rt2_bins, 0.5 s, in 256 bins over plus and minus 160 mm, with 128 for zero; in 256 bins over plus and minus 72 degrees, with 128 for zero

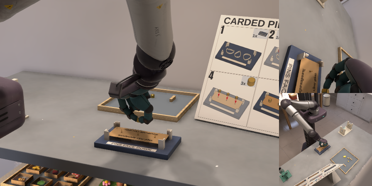R 453 -181 50, 31 -16 -94, 45 89 -1, 1, tips 17 34 106, 19 56 108, 6 46 62, -10 43 56, -22 42 51. Base. Camera -420 -531 426, 88 36 -31, 37 -93 0

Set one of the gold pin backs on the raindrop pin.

0 122 127 122 128 128 128 255 128 125 130 127 131 130 128 127 130 128 128 129 128 128 128 128 128 128
